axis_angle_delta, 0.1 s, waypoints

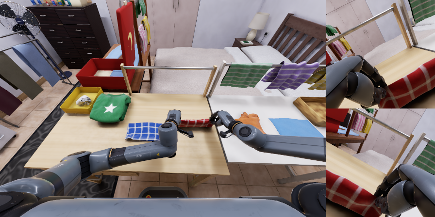R 486 -286 857, 32 21 -92, 95 -3 32, 0, tips 16 44 121, 24 55 124, 6 55 124, -13 46 119. L 490 -89 858, 30 -24 -92, -94 6 -33, 0, tips 17 -45 121, 24 -57 125, 6 -55 124, -13 -51 119. Base. Head 0 50. Camera 127 0 1400, 64 0 -77, 0 -100 0

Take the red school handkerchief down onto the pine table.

right position: -1.6 0.1 -1.2; rotation: 0.23 -0.94 0.25 0.1; thumb: 0.5 2.6 -1.4; index: -0.2 -1.8 -0.8; middle: 0.0 -0.9 -0.4; ring: 0.0 0.0 -0.1
left position: -1.6 0.1 -1.1; rotation: 0.04 -0.98 0.17 0.9; thumb: 0.4 -2.6 -1.3; index: -0.2 2.1 -0.9; middle: 0.0 0.9 -0.4; ring: 0.0 0.0 0.0
base: 0.0 0.0 0.0
